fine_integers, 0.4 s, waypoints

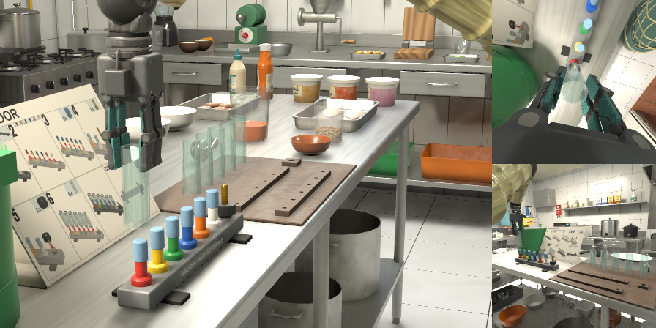R 887 153 1114, -1 0 -100, -92 40 1, 37. Base. Camera 803 1325 1388, -6 -97 -24, -100 7 -1
88677,15320,111371,17207,-26207,-75,3685,0,0,0

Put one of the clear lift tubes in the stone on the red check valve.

88482,15370,107735,17156,-26130,-80,0,7,9,0
